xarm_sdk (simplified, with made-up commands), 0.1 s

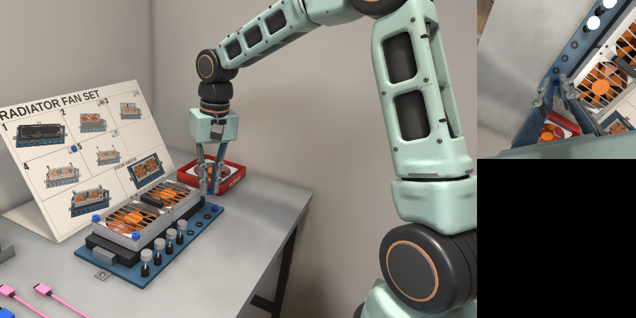R 505 -115 102, 1 0 -100, 50 87 0, 14. Base. Camera 54 441 505, 51 -75 -42, -80 -59 9
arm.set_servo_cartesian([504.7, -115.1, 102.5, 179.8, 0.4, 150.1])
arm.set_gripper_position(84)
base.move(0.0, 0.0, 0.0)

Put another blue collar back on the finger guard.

arm.set_servo_cartesian([520.0, -114.1, 115.3, 179.9, 0.1, 150.1])
arm.set_gripper_position(54)
